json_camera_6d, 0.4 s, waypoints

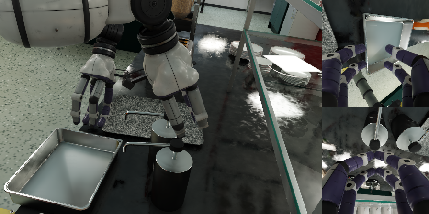R 74 44 723, 31 76 57, -20 -53 82, 0, tips 29 -15 235, 29 9 235, -29 11 235, -29 -11 235. L -258 47 971, -20 98 -5, -9 -7 -99, 58, tips 29 42 235, 29 -42 235, -29 -41 235, -29 42 235. Camera 1606, 11 -84 -53
{"right": {"position": [0.074, 0.044, 0.723], "rotation": [-0.929, 0.370, 0.015, -0.200, -0.535, 0.821], "gripper": 0.000, "thumb": [0.029, -0.015, 0.235], "index": [0.029, 0.009, 0.235], "middle": [-0.029, 0.011, 0.235], "ring": [-0.029, -0.011, 0.235]}, "left": {"position": [-0.258, 0.047, 0.971], "rotation": [0.976, 0.190, -0.104, -0.092, -0.072, -0.993], "gripper": 0.058, "thumb": [0.029, 0.042, 0.235], "index": [0.029, -0.042, 0.235], "middle": [-0.029, -0.041, 0.235], "ring": [-0.029, 0.042, 0.235]}}

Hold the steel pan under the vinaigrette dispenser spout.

{"right": {"position": [0.074, 0.044, 0.724], "rotation": [-0.929, 0.370, 0.015, -0.200, -0.535, 0.821], "gripper": 0.000, "thumb": [0.029, -0.010, 0.233], "index": [0.029, 0.004, 0.233], "middle": [-0.029, 0.004, 0.233], "ring": [-0.029, -0.004, 0.232]}, "left": {"position": [-0.263, 0.081, 0.992], "rotation": [0.976, 0.191, -0.104, -0.092, -0.072, -0.993], "gripper": 0.052, "thumb": [0.029, 0.037, 0.235], "index": [0.029, -0.037, 0.235], "middle": [-0.029, -0.036, 0.235], "ring": [-0.029, 0.037, 0.235]}}
